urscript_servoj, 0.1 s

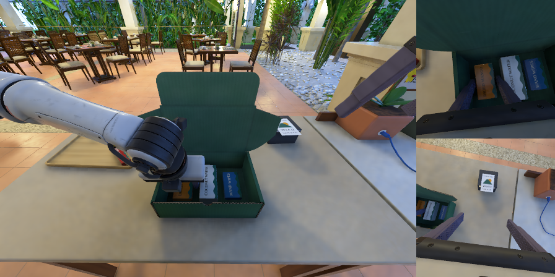R joints 119 58 -73 105 -77 109 41, 438 -279 274, 35 6 -93, 18 -98 0, 128. L joints 108 34 -102 134 -100 84 107, 377 117 24, 33 5 -94, 13 -99 0, 62. Torso joints 201. Base. Head 8 40. Camera 154 12 400, 76 11 -64, 14 -99 0
servoj([2.0805, 1.0103, -1.2796, 1.8267, -1.3353, 1.9030, 0.7121]) # right
rq_move(0) # right
servoj([1.8850, 0.5977, -1.7858, 2.3309, -1.7381, 1.4678, 1.8717]) # left
rq_move(131) # left
set_torso([0.201])
set_base([0.000, 0.000, 0.0000])
set_head([0.1403, 0.6975])

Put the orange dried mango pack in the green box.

servoj([2.0806, 1.0108, -1.2794, 1.8276, -1.3351, 1.9029, 0.7124]) # right
servoj([1.9014, 0.6008, -1.7681, 2.3283, -1.7098, 1.4777, 1.8616]) # left
rq_move(119) # left
set_base([0.000, 0.000, -0.0002])
